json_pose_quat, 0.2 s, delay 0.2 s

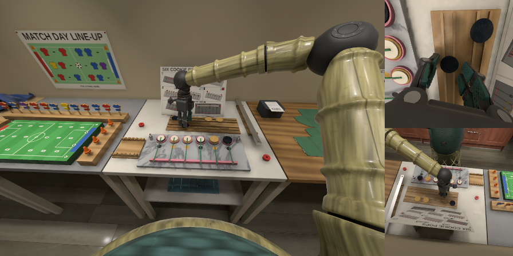R 714 69 52, 0 0 -100, 94 -34 0, 51. Camera 135 3 502, 75 3 -66, 4 -100 0
{"arm": {"position": [0.714, 0.069, 0.052], "rotation": [0.002, 0.819, 0.573, 0.001], "gripper": 0.051}}

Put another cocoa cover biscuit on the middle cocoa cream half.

{"arm": {"position": [0.715, 0.068, 0.035]}}
